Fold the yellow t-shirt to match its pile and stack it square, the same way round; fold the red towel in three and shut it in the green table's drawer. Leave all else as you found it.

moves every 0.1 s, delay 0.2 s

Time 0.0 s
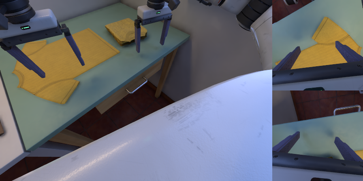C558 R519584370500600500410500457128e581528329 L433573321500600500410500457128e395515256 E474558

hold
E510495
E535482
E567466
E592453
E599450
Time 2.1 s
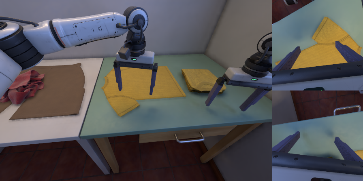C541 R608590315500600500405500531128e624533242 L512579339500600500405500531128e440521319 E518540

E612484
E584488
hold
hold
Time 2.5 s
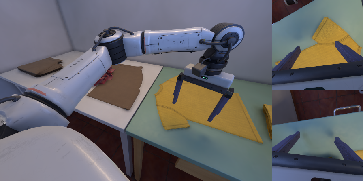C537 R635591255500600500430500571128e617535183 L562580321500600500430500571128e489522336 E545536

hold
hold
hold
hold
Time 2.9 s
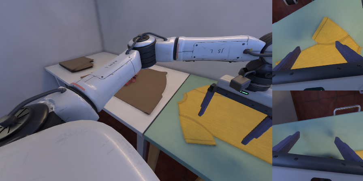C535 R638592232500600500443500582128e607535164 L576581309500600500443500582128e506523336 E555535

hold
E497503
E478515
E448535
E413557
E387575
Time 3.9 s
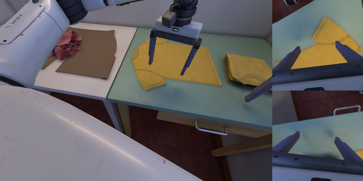C558 R611584314500600500406500535128e625528241 L517573343500600500406500535128e444515325 E520558

hold
hold
hold
hold
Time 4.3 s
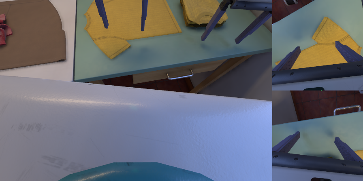C568 R587582343500600500401500510128e619525276 L488571346500600500401500510128e423512311 E506568

hold
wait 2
R492497493498500500493
R484495485495500500484
R479493481493500501500
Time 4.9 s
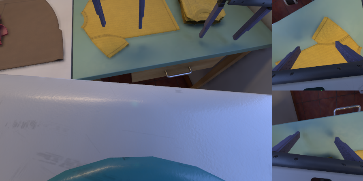C568 R584581343500600499400500509128e618525277 L487570346500600500400500509128e422512310 E505568

R476492478492500501479
R473491476491500501500
R471490473490500501488e492487506
R469489472490500501500e490480507
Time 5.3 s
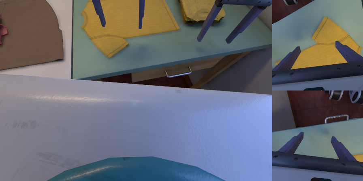C568 R574578333499599487400500509101e615524280 L487570346500600500400500509128e422512310 E505568

R468489471490500501488e489481507
R468489470489500501500e487482508
R468489471489500501489e487487508
R468489472490500501500e487492509
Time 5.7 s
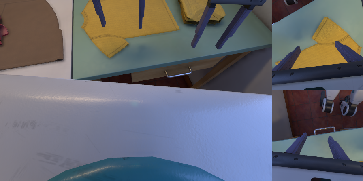C568 R560573320498596472400500509077e611515283 L487570346500600500400500509128e422512310 E505568

R470489473490500501491e487492508
R473490475490500502500e488493507
R475491477491500502493
R478492480493500501500
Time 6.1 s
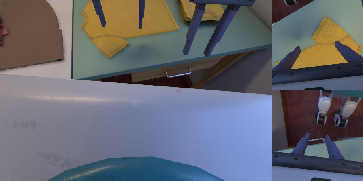C568 R548568310497591460400501509057e606512286 L487571346500600500400500509128e422512310 E505568

R482493484494500500500
R490496491
R497499497
hold
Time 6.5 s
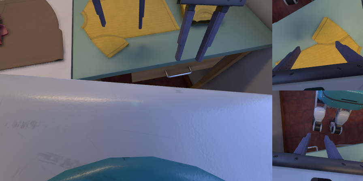C568 R539565301496587451400501509050e601511289 L487570346500600500400500509128e422512310 E505568

hold
hold
R500496501e501495500 L500495500e500495500
R500488501e500487500 L500488500e500488500
R500480500e500481499 L500481500e500481500
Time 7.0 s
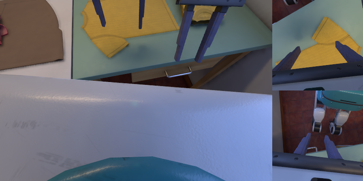C568 R539565301496587450400500509050e601510289 L487571346500600500400500509128e422512310 E505568

R500476499e500479499 L500476500e501478500
R500475500e500478499 L500475500e501478500
R500478500e500480500 L500478500e500480500
R500481500e500480500 L500480500e500480500
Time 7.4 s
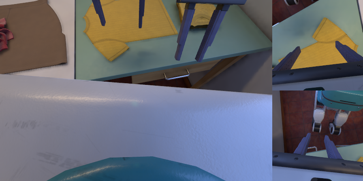C568 R539564301496587451400500509050e601509289 L487569346500600500400500509128e422510310 E505568

R500482500e501481500 L500482500e500480500
R500484500e501481500 L500485500e499481500
R500490500e501486500 L500491500e499487500
hold
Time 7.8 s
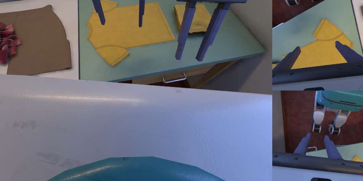C568 R539564301496587451400500509050e601509289 L487569346500600500400500509128e422511310 E505568

L500500500
hold
hold
R500500500
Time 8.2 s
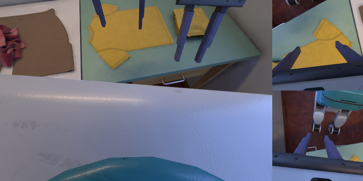C568 R539565301496587451400500509050e601511289 L487571346500600500400500509128e422512310 E505568

B500500497
B500500487
B500500473
B500500459
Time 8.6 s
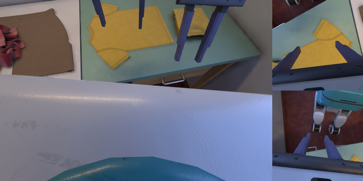C568 R539565301496587451400500509050e602511288 L487570346500600500400500509128e423512311 E505568

L502500500 B500500447
R501500499 B500500438
B500500432
B500500429
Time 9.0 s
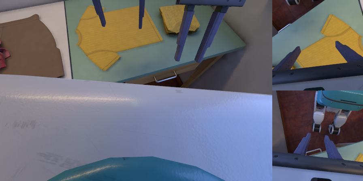C568 R539565301496587451400500509050e601511289 L487570346500600500400500509128e422512310 E505568

R500499500500501500500 B500500429
B500500432
B500500438
R500500500 B500500446
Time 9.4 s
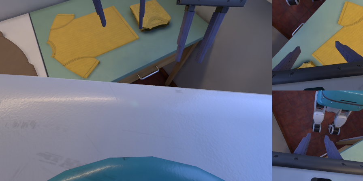C568 R539565301495587451400500509050e603511286 L488571346500600500400500509128e425512312 E505568

B500500456
B500500469
R499500500 B500500483
R498500501499499500500 L498500500 B503500495
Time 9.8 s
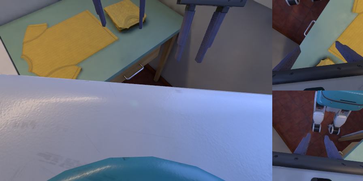C568 R539565301495587451400500510050e602511289 L487570346500600500400500509128e422512310 E505568

B513500501
R500500501500500500500 B527500501
B540500500
B550500500
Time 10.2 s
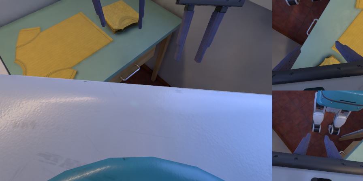C568 R539565302496587450400500509050e602511292 L487570346500600500400500509128e422512313 E505568

B557500500
B558500499
B555500499
B547500500
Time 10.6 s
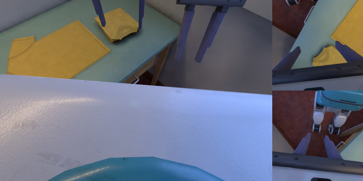C568 R539565301495587450400500509050e602511292 L487570346500600500400500509128e422512313 E505568

L500499499 B536500500
B523500500
B509500501
B501500506
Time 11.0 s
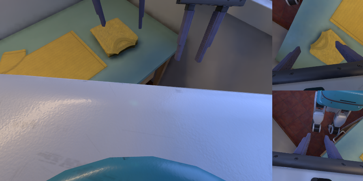C568 R539565301495587450400500509050e601511289 L487571346500600500400500509128e422512310 E505568

B500500515
B502500527
R499501501 L499501501 B505500538
B506500548
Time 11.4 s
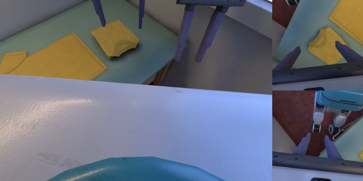C568 R539565302495587450400500509050e601511289 L487570346500600500400500509128e422512311 E505568

R499500500 L499500500 B507500556
L499500500 B507501563
B508501569
R499500500500499500500 L499500500 B508500574
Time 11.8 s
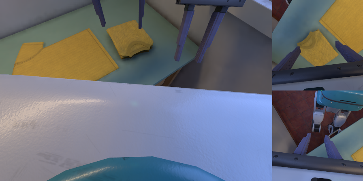C568 R539565301495587450400500509050e599511292 L487570346500600500400500509128e419512308 E505568

B509500576
R500500500 B509501576
B508501575
B508500572
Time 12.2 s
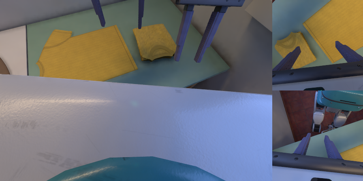C568 R538565301496587450400500508050e599511293 L487570346500600500400500509128e419512308 E505568

B507500568
B507501562
B506501554
B505500546
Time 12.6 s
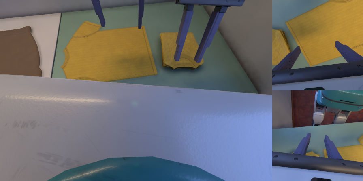C568 R538565301496587450400500508050e599511292 L487570346500600500400500509128e419512309 E505568

B504500536
R501500500 L501500500 B503500526
R501500500500501500500 L501500500 B502500514
L502500500
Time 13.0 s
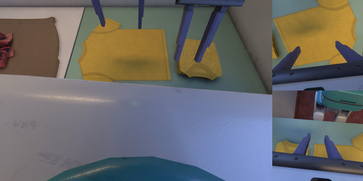C568 R538565301496587450400500508050e601511289 L487570346500600500400500509128e421512310 E505568

hold
hold
hold
hold
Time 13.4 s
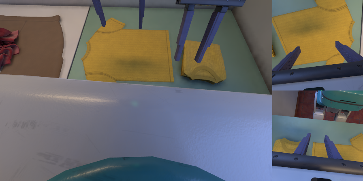C568 R539565301496587450400500509050e601511289 L487570346500600500400500509128e422512310 E505568

E499486
E497460
E494432
E493418
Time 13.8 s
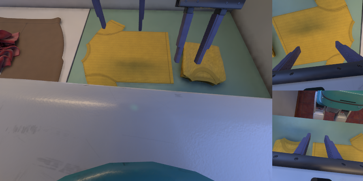C565 R538566301496587450400500509050e601512289 L487571345500600500400500508128e422513309 E505565

E494426
E496453
hold
hold
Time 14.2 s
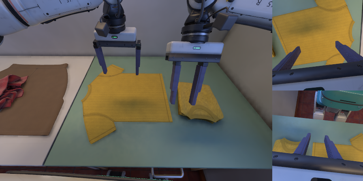C548 R537571297497587450400500506050e599517286 L484576340500600500400500506128e420518302 E503548

hold
hold
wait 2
R499502501502500500500 L497500491500498500494
R498505501504500500500 L493501481500496500487
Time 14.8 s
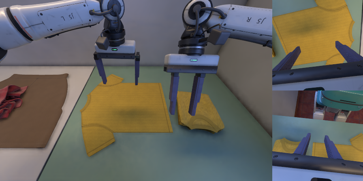C545 R536572297497587450400500506050e599518286 L484577340500600500400500506128e420519301 E503545

R498506501505499500500 L491501476500495500500
R498507502506499500497 L490502474500494500478
R498509502507500500500 L490504472499493500500
R497510502507500500500 L489505471499493500491
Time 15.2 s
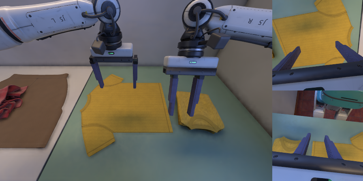C545 R536574297498589454400500505050e600518286 L481578333500600500400500501120e414519300 E503545

R497512502507499500500 L489507470499492500500
R497514502508499500500 L489509470499492500489
R497515503508499500500 L490511470499492500500
R498515503508499500500 L490512470500491500489e485501491
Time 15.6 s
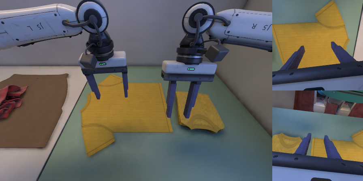C545 R535578298498593464400500504047e601518285 L476580320500600500401500489097e405520296 E503545

R498517503509499500500 L489513471500491500500e486502491
R498518502509499500497 L490514472499491500489e487504492
R498518502509499500500 L491516473499491500500e489505493
R499519503509499500496 L492517475499491500490e491505494
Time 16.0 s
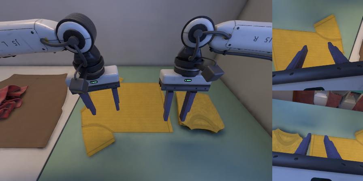C545 R534585299499597477400499502047e603519284 L472585307500600501403501476075e398521292 E503545

R499519503509500499500 L493518478499491500500
R499519503509500499500 L494518480499491500490
R499519502508499500500e502502499 L494518481500492500500
R500519502506499500500 L495517483500493500500
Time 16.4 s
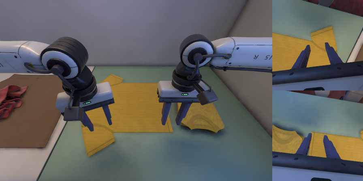C545 R533594300500600490400500501043e604521284 L468593296500600500407500462054e393523289 E503545

R500518501 L496518486500494500500
R500519500501500500500 L497519488499495500500
R501519500 L497520490499497500500
R500518500 L498521492500498500497
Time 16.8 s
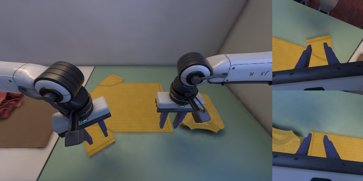C545 R533603301500600499400500500043e605524284 L466602287500600500413500451044e391528288 E503545

R500516500 L499520493500498500497
R500514500 L499517495500498500500
R500508500 L499510497
hold
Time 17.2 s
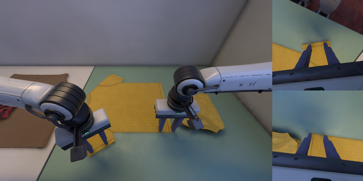C545 R533610301501600500400501500043e604527285 L465610284500600500415500448041e390532288 E503545

L500500500
hold
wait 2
R500500500
R500501500 L500501500
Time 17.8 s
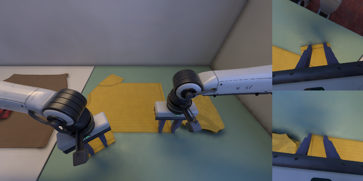C545 R533612301500600500400500500043e604528285 L465612283500600500415500447041e390534288 E503545

L500502500
R500501500 L500502500
R500501500
R500501500 L500501500
R500501500 L500502500
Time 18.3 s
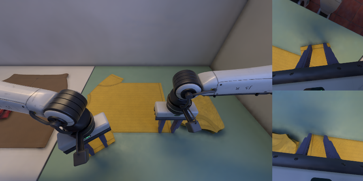C545 R533613301500600500400500500043e604528285 L465613283500600500415500447041e390534288 E503545

R500501500500500500497 L500502500
R500501500 L500502500
R500501500 L500502500
R500502500500500500508 L500502500
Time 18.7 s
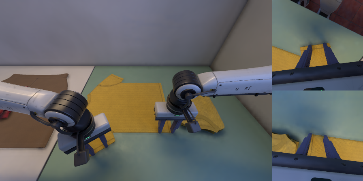C545 R533613301500600500400500500043e604528285 L465614283500600500415500447041e390534288 E503545

hold
L500503500
R500501500
R500501500500500500495 L500502500500500500495
R500502500
hold
L500503500
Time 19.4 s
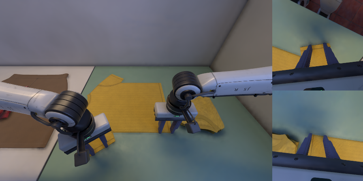C545 R533614301500600500400500500041e604529286 L465614283500600500415500447041e390535288 E503545

hold
hold
R500501500500500500495 L500502500500500500495
hold
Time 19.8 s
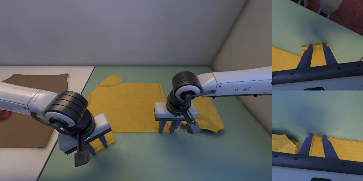C545 R533614301500600500400500500036e604529286 L465614284500600500415500447036e390535288 E503545

R500502500
L499503500
R500502500499500500495 L499503500500500500495
hold
hold
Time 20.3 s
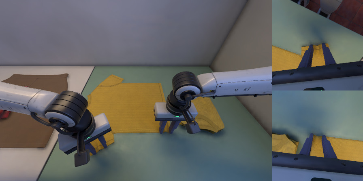C545 R533614301501600500400501500031e604529286 L465614284500600500415500447031e390535288 E503545

hold
R500501500500500501495 L500502500500500500495
R500502500
R500502500500500500500 L500503500
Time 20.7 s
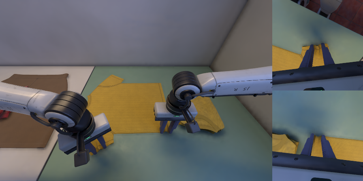C545 R533614301500600500400500500022e604529286 L465614284500600500415500447022e390535288 E503545

hold
R500502500500500500495 L499503500499500500495
hold
hold
